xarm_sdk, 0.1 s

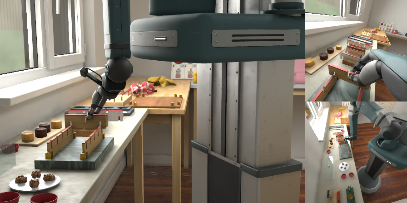R 114 -511 108, 42 -32 -85, -51 -86 7, 1, tips 15 39 124, 21 55 125, 4 54 125. Base. Camera 463 744 356, -41 -90 -16, -91 42 -1
arm.set_servo_cartesian([114.4, -510.6, 108.0, 175.2, -31.7, -28.2])
arm.set_gripper_position(9)
arm.move_thumb(15.4, 38.5, 123.6)
arm.move_index(21.1, 54.6, 124.9)
arm.move_middle(4.1, 54.5, 124.8)
base.move(0.0, 0.0, 0.0)

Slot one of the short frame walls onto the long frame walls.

arm.set_servo_cartesian([113.7, -509.9, 98.9, 175.2, -31.9, -28.2])
arm.set_gripper_position(0)
arm.move_thumb(16.4, 51.7, 119.0)
arm.move_index(20.4, 46.4, 121.7)
arm.move_middle(4.4, 48.7, 122.1)
